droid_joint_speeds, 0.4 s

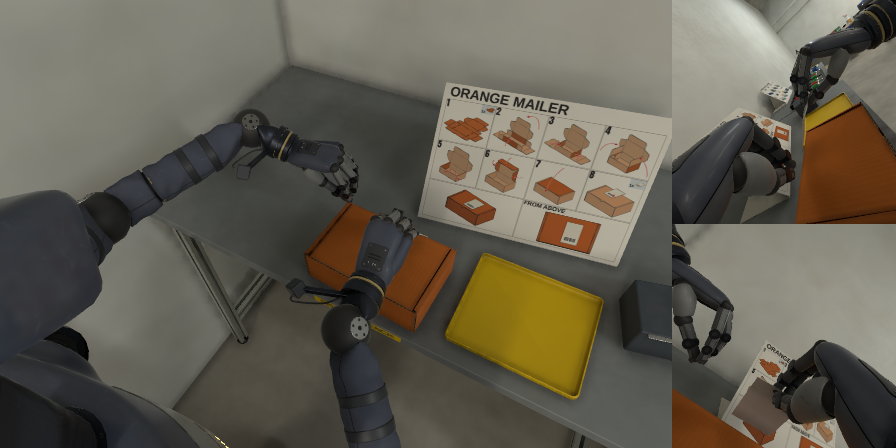R joints 10 5 -39 117 -48 -47 48, 561 -15 1049, 82 7 -57, 57 6 82, 0, tips 15 41 124, 21 53 125, 4 52 124, -12 48 121, -27 50 110. L joints 55 37 -50 73 118 -60 -67, 612 109 1022, 10 -49 -87, -16 85 -50, 0, tips 15 -43 125, 21 -53 126, 4 -51 125, -13 -51 122, -27 -53 109. Torso joints 755. Base. Camera 111 -223 1675, 51 37 -78, 51 -86 -7

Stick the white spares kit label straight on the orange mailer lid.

[0.04, -0.02, -0.08, -0.04, -0.09, -0.07, 0.07, 1.00, 0.000, 0.000, 0.000, 0.000, 0.000, 0.000, 0.000, 0.000, 0.000, 0.000, 0.000, 0.000, 0.000, 0.000, 0.000, 0.00, 0.00, 0.00, -0.01, 0.00, 0.00, -0.01, 1.00, 0.000, 0.000, 0.000, 0.000, 0.000, 0.000, 0.000, 0.000, 0.000, 0.000, 0.000, 0.000, 0.000, 0.000, 0.000, 0.001, 0.000, 0.000, 0.000]
